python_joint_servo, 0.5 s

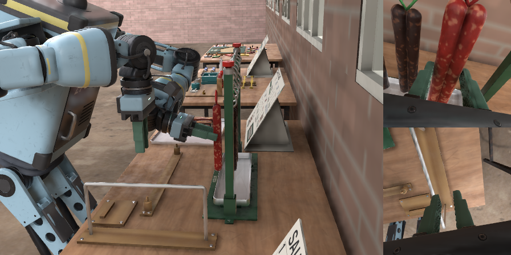R joints 124 78 -98 128 94 -91 49, 372 -356 272, 0 0 -100, 1 -100 0, 20. L joints 98 2 -114 106 -1 -103 115, 499 -44 199, 97 -1 -25, 0 -100 1, 41. Torso joints 442. Base. Camera 633 -1212 576, -16 94 -29, 99 16 -4
right.servo_j([2.157, 1.358, -1.707, 2.228, 1.636, -1.589, 0.860])
right.gripper.move(0.020)
left.servo_j([1.709, 0.034, -1.995, 1.843, -0.014, -1.805, 1.999])
left.gripper.move(0.041)
torso.move(0.442)
base.move(0.000, 0.000, 0.000)

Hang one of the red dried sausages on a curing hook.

right.servo_j([2.158, 1.358, -1.707, 2.228, 1.637, -1.589, 0.861])
left.servo_j([1.713, 0.039, -1.992, 1.830, -0.013, -1.786, 1.996])
left.gripper.move(0.001)
